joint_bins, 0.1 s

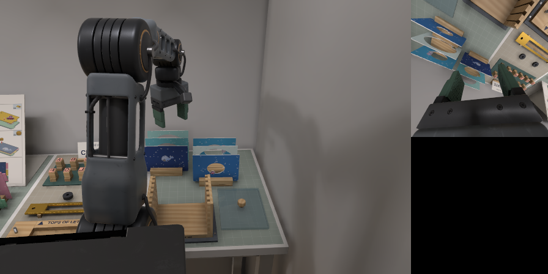R joints 12 13 97 -1 70 -48, 485 -90 249, 0 -1 -100, -59 80 -1, 69. Torso joints 516. Camera -345 -112 632, 88 -8 -48, -9 -100 0

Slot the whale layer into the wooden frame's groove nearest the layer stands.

125 138 121 127 125 103 80 128
